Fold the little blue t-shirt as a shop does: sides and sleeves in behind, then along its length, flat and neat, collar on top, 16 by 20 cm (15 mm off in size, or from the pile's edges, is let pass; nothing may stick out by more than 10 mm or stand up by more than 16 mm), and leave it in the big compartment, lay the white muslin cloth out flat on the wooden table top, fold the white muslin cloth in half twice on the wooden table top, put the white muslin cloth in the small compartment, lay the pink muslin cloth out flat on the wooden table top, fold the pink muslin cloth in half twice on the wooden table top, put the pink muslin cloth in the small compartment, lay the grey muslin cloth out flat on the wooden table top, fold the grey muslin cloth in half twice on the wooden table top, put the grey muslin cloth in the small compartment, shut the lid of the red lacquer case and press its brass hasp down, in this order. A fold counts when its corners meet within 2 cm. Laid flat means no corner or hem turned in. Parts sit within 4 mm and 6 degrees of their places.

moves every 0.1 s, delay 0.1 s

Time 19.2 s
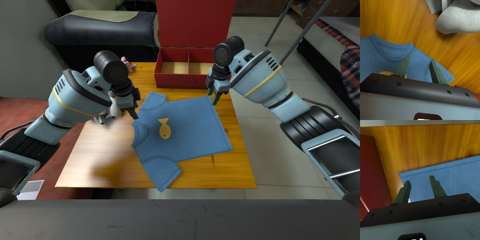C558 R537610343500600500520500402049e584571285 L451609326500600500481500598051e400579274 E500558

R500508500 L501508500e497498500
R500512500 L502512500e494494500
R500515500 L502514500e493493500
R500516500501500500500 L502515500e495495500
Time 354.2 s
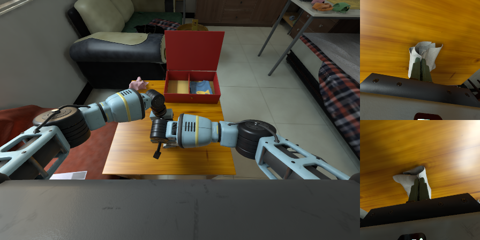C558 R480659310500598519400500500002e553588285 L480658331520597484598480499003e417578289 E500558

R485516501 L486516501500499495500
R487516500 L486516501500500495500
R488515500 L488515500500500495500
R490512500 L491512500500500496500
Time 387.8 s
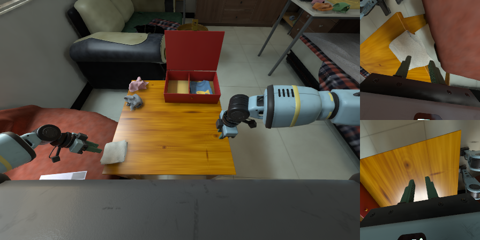C558 R551641313500600500499500400027e613549283 L390660302547588504426537556045e361569236 E500558

L495501500493488489503
L495502500492489489500
L495503500492489489500
L495503500492488490500
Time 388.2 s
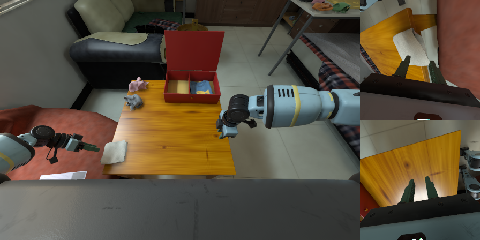C558 R551641313500600500499500400027e613549283 L387660303560580504425555538048e363574238 E500558

L494503501492488490500
L495503501493488490500
L496504501493488489500
L495505500492488489500
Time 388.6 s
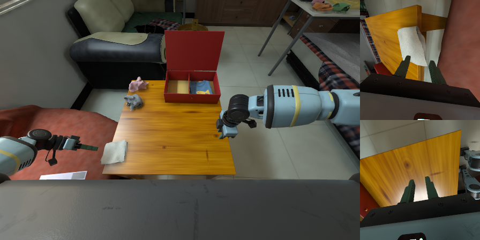C558 R551641313500600500499500400027e613549283 L385662303571570507430570517048e367579240 E500558

L495506500492488490500
L496506501493489491500
L496506501494490491500
L497505501495492493500
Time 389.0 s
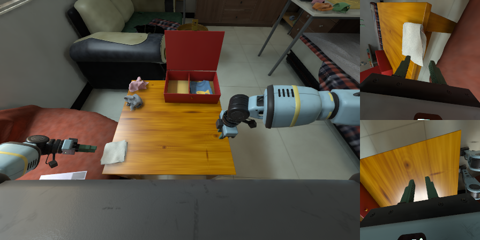C558 R551641313500600500499500400027e613549283 L383664303580559513441581497048e372586244 E500558

L498504500496494495500
L499502500
hold
L500500500500500500500
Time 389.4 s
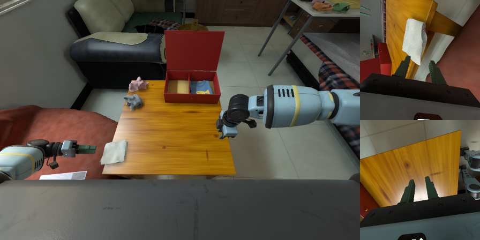C558 R551641313500600500499500400027e613549283 L382665303582555517447584489048e375588246 E500558

hold
L501501500
L502503501
L504505501
L506508502
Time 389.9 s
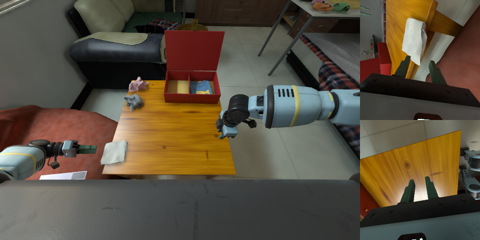C558 R551641313500600500499500400027e613549283 L383666303582554517447584489048e376589247 E500558

L509510502
L511509503
L511507503
L512505503
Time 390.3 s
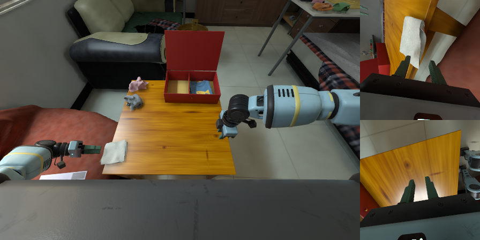C558 R551641313500600500499500400027e613549283 L387670304582555517447584489048e378591248 E500558

L513502503
L512501503e496497496
L513501502
L513500502
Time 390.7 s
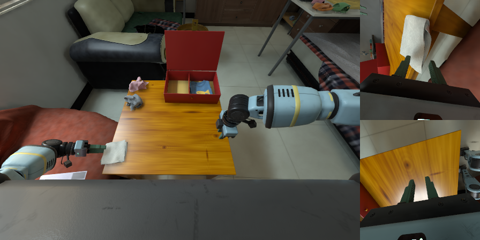C558 R551641313500600500499500400027e613549283 L393671306582555517447584489048e377591246 E500558

R500500500 L512500501
L509500502
L507500501
hold
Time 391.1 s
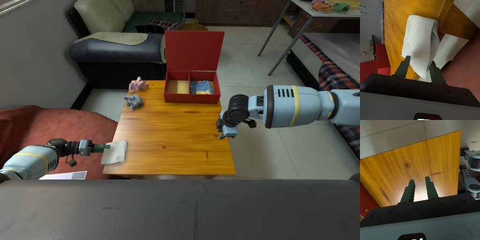C558 R551641313500600500499500400027e613549283 L398671306582555517447584489048e376590244 E500558

L501500500
hold
hold
L500499500500500500489
L499499500500500500477
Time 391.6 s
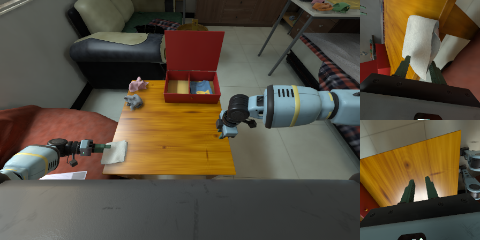C558 R551641313500600500499500400027e613549283 L398671306582555517447584489042e376590244 E500558

hold
L499499500500500500485
hold
L499499500500500500494
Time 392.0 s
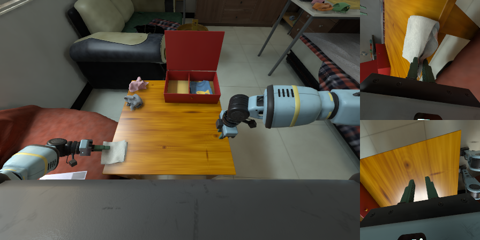C558 R551641313500600500499500400027e613549283 L397671306582555517447584489012e375590244 E500558

L499499500500500500494
hold
hold
L499499499499500502500
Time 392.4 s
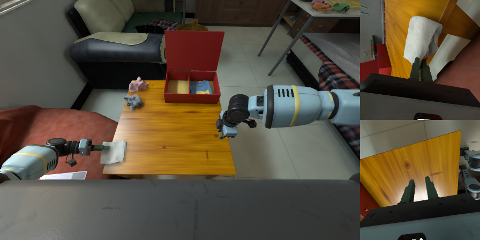C558 R551641313500600500499500400027e613549283 L397670307582554517447584489005e375590244 E500558

L499496499499500503500
L499491500499500505500
L501487500499500507500
L502484500499500508500
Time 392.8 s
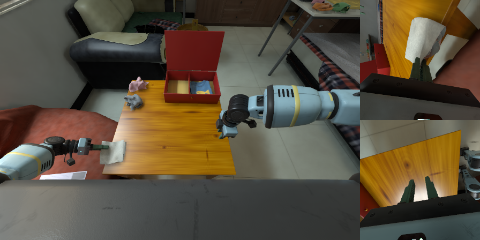C558 R551641313500600500499500400027e613549283 L397666307578560516441580488004e370584240 E500558

L502483499498500508500
L502481500497498509500
L504479501497496510500
L506477500497495511500
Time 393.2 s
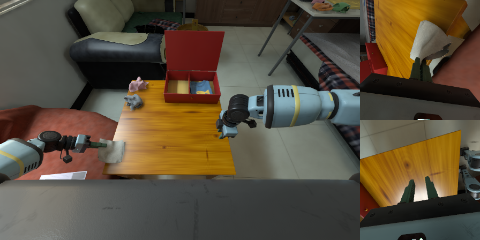C558 R551641313500600500499500400027e613549283 L399658307568571516431570483004e363574236 E500558

L508475501496495512500
L509474502496494512500
L511474503496494512500
L513475503496494512500
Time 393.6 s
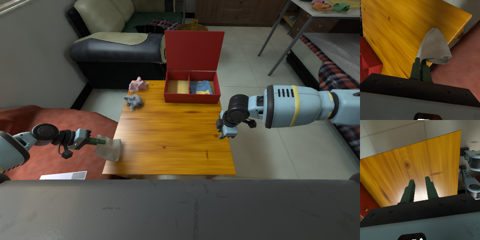C558 R551641313500600500499500400027e613549283 L403647307553583516421555473004e358562234 E500558

L514477503496495512500
L514479503496495511500
L514481504496493511500e501495510
L515483505496490509500
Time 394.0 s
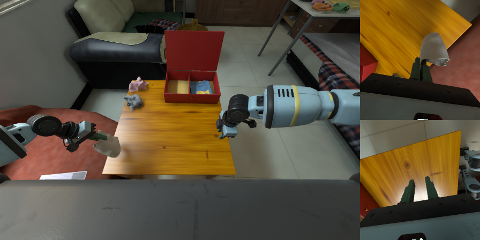C558 R551641313500600500499500400027e613549283 L409638309535592515415539463004e357558236 E500558

L517485506496487506500
L519487507496485504500
L520488508497483503500
L522488510497483503500
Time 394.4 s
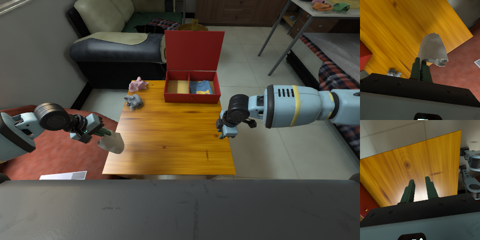C558 R551641313500600500499500400027e613549283 L417631312525595517423530443004e360560242 E500558

L524488511497483502500
L526490513497483502500
L527491514498483503500
L529491515498483503500
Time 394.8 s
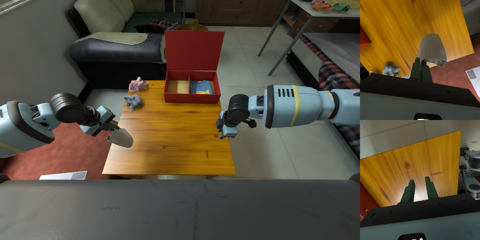C558 R551641313500600500499500400027e613549283 L428627317516597518439524424004e366566252 E500558

L530492516497483502500
L530494516497484502500e526510533
L528495515498485503500
L522497512498488502500
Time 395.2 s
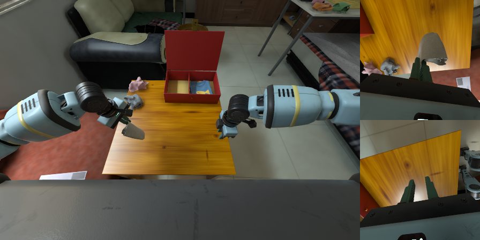C558 R551641313500600500499500400027e613549283 L441624324508598517459519411004e377571266 E500558

L516499508499492501500
L508499504
L502499501500499500500
L500500500
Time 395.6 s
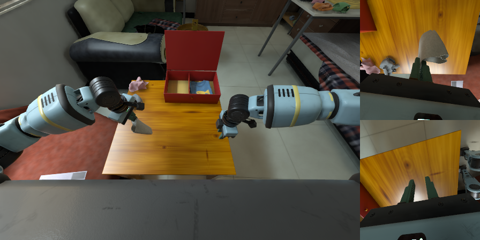C558 R551641313500600500499500400027e613549283 L446623326506598517466518408004e381573270 E500558

hold
hold
hold
hold
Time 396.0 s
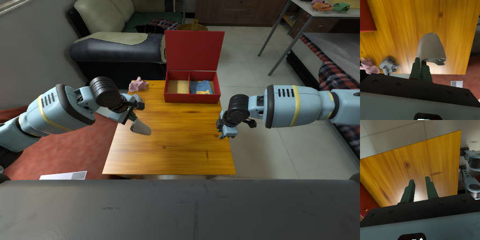C558 R551641313500600500499500400027e613549283 L446623326506598517466518408004e381573270 E500558

hold
hold
L500500500500503500500
L500499501499507501500
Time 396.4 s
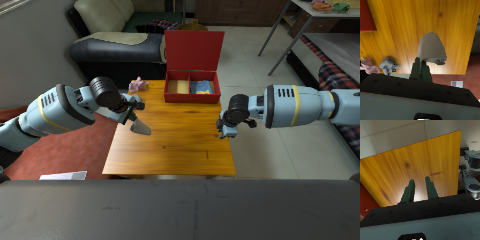C558 R551641313500600500499500400027e613549283 L446623326506598516464518408004e381573270 E500558

L501499501499512502500
L502499501499515502500
L502499501499517502500
L502499501499518502500
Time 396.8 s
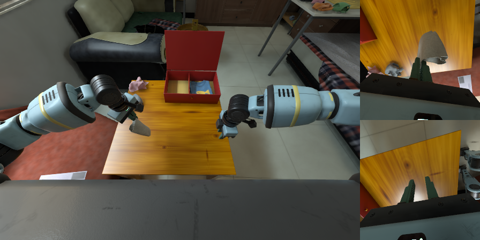C558 R551641313500600500499500400027e613549283 L446623327507599514445515418004e382572271 E500558

L502498501499519502500
L502498502499519503500
L502499502498519503500e504493507
L503499502498519502500
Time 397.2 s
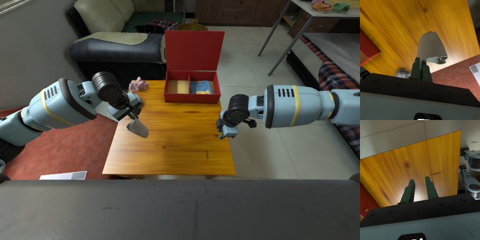C558 R551641313500600500499500400027e613549283 L447623327506599509423511437004e384570274 E500558

L502498503499518502500
L502499502499518502500
L502499503499518502500
L503499503499519503500
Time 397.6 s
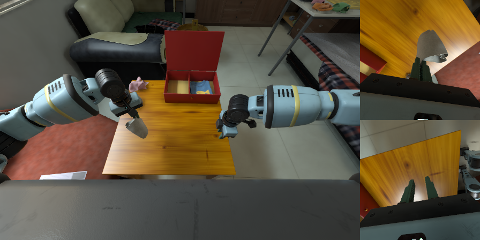C558 R551641313500600500499500400027e613550283 L448622329506600506408508461004e385569276 E500558

L503499503499519503500
L502499503498518502500
L502499503498518502500
L503499503499518502500
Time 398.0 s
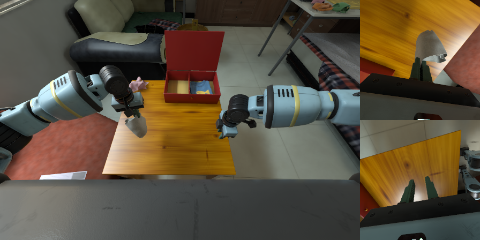C558 R551641313500600500499500400027e613549283 L449622330503600502401504489004e388568279 E500558

L503499503499519502500
L503499503499519503500e506493507
L503499503500518503500
L503499503502518503500
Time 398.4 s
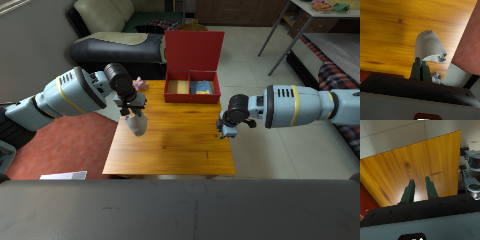C558 R551641313500600500499500400027e613550283 L451621331500600501401500517004e391566282 E500558

L502499503503518503500
L503499504503518503500
L504499504504518503500
L503499505504518503500
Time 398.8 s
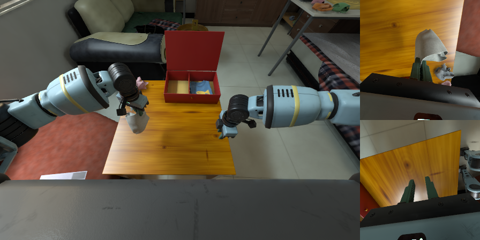C558 R551641313500600500499500400027e613550283 L452621333496600506410494544004e392565283 E500558

L503499505504518503500
L503499505504518503500
L503500505504518504500
L503500506504518504500
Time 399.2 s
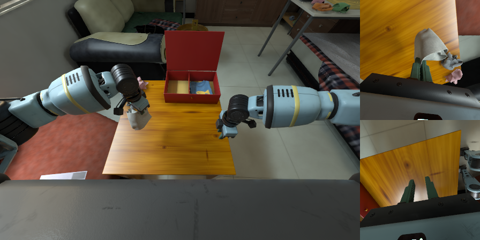C558 R551641313500600500499500400027e613550283 L453621335494599514426486566004e393564284 E500558

L504499505504518503500e501494503
L504499505504518503500
L503499506504518503500
L504499507504518503500
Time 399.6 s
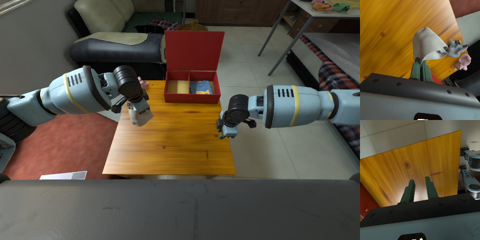C558 R551641313500600500499500400027e613549283 L455620338494598521448479583004e393562285 E500558

L504499507504518503500
L504500506504518503500
L503500506504518503500
L504499507504518503500
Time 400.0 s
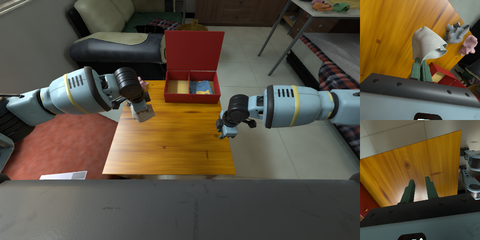C558 R551641313500600500499500400027e613549283 L456620341496596528474472592004e393561285 E500558

L504499507504517503500
L504500506503516503500
L503500505502512502500
L501500503502508501500
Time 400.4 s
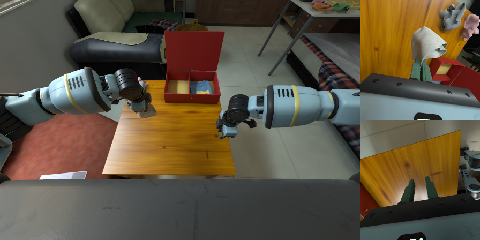C558 R551641313500600500499500400027e613549283 L458620343500594533497467594004e393560285 E500558

L501500502501505501500
hold
L500499500
hold
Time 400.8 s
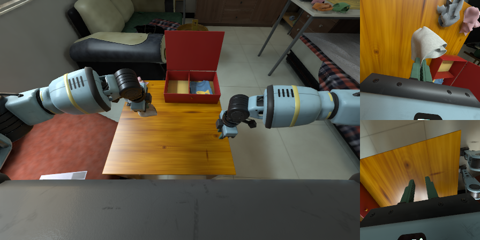C558 R551641313500600500499500400027e613549283 L458620344500594534501466594004e393560285 E500558

hold
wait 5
L499500502503500499500e497497499
L498500504506501499500
L497500506509503499500
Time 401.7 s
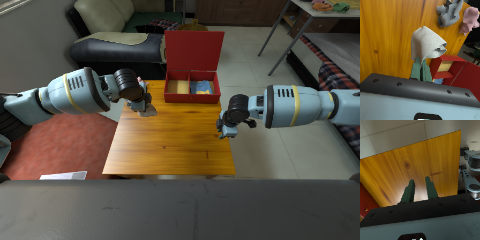C558 R551641313500600500499500400027e613549283 L458620344501593537501463593004e391559284 E500558

L496501508511504499500
L494500509513504499500
L494500510514504498500
L494500510514504498500
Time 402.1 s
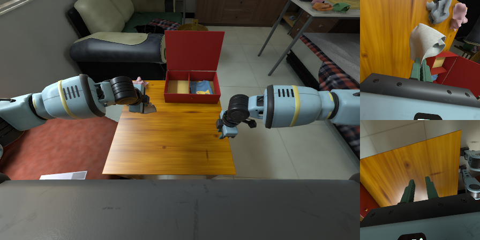C558 R551641313500600500499500400027e613549283 L456620348505585552505447585004e386561280 E500558

L494500510514504499500
L494500510515503499500
L495500510515504498500
L495500509514504498500
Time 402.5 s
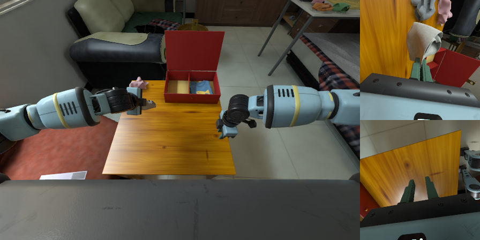C558 R551641313500600500499500400027e613549283 L453620353510572569508430571004e382565275 E500558

L495500509512503499500
L496500507510503499500
L497499504507502499500
L498500502
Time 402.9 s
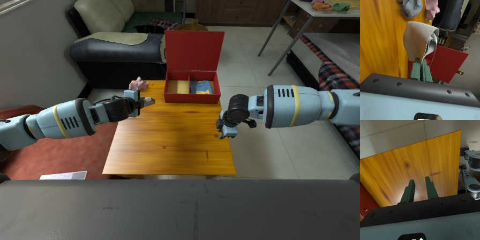C558 R551641313500600500499500400027e613549283 L451620356515559579511419558004e380568271 E500558

L500500501501500500500
hold
hold
hold
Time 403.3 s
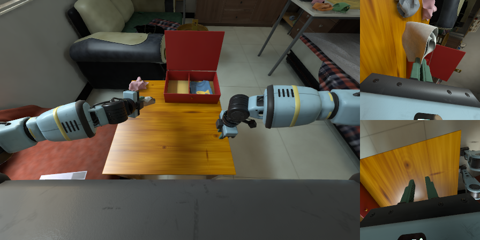C558 R551641313500600500499500400027e613549283 L451620356515558580511418557004e380569271 E500558

hold
L499500500
L498500500 B500500499
L497499499 B500500498
L496499499500499500500 B500500496
L495500498 B500500495
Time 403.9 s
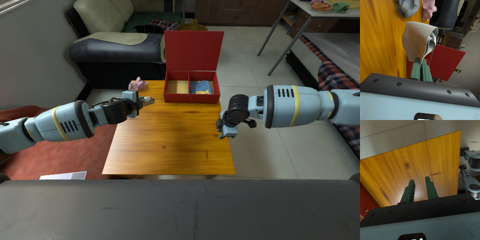C558 R551641313500600500499500400027e613549283 L450620356514558580510418557004e379568271 E500558

L494501498500499500500 B500500494
L493500498e496496497 B500500494
L492500497500498500500e495496497 B500500493
L490500497 B500500491
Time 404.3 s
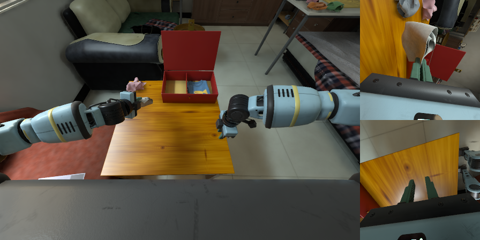C558 R551641313500600500499500400027e613550283 L447620355513558581509418557004e378567269 E500558

L489500496500498500500 B500500490
L489499496501498500500 B500500489
L487500495500497500500 B500500488
L486500495500497500500 B500500487
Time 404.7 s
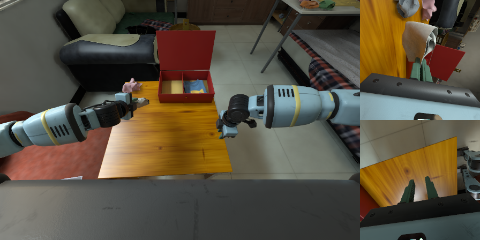C558 R551641313500600500499500400027e613549283 L441620353510557581507418557004e375567266 E500558

L485500494500497500500 B500500486
L485500493500497500500 B501500485
L484500493500497500500 B501500484
L482501493500497500500 B500500483
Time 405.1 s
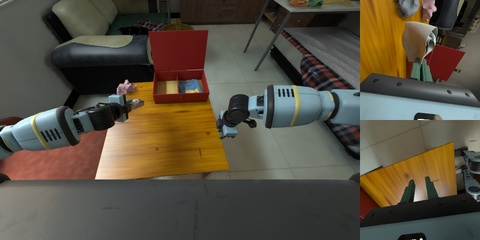C558 R551641313500600500499500400027e613549283 L435620350506557582504418557004e371566262 E500558

L482500492500497500500 B500500482
L482499491500496500500 B500500482
L481500491500496500500 B500500481
L480501490500496500500 B500500480
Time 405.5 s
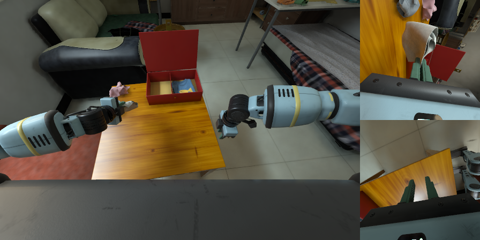C558 R551641313500600500499500400027e613549283 L426620346502557582501418557004e367564256 E500558

L479500489500496500500 B500500479
L479500489500496500500e491491487 B500500479
L479500488500496500500 B500500479
L479500488500496500500 B501500478
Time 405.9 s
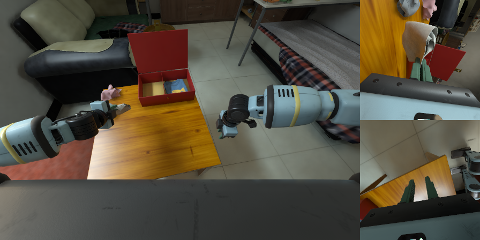C558 R551641313500600500499500400027e613550283 L417620341497557582498418557004e363561250 E500558

L479500487500496500500 B501500477
L478500486500495500500 B500500477
L477500485500495500500 B500500477
L478500485500495500500 B500501476
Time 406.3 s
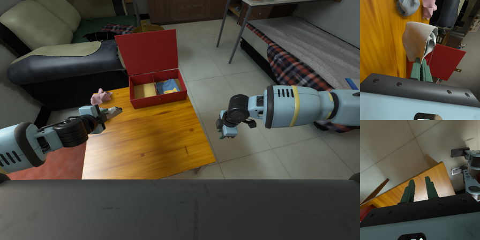C558 R551641313500600500499500400027e613550283 L407620335491557582494418557004e359558243 E500558

L478501485500495500500 B500501475
L478500484500496500500 B500500476
L478500483500495500500 B500500476
L479500483500495500500 B500500475
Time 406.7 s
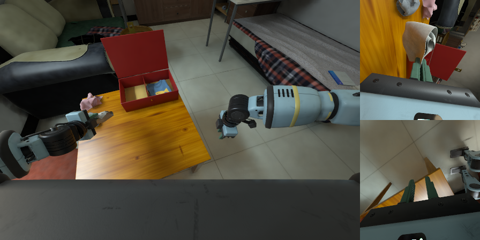C558 R551641313500600500499500400027e613550283 L397620328485557581489418556004e356554235 E500558

L479500482500495500500 B501500475
L478500482500495500500 B501500476
L479500482500495500500 B500500475
L480500481500495500500 B500500475
